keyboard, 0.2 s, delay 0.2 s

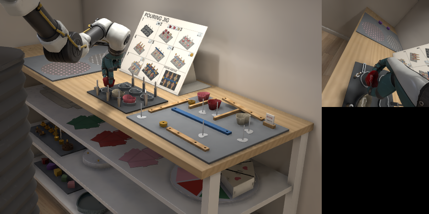R -199 578 1696, -1 100 -3, -33 2 94, 48, tips 16 15 124, 24 77 125, 7 77 125, -10 43 56, -22 42 51. Base. Camera 1447, 1 38 92, 100 -1 0

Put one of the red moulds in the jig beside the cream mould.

> x15
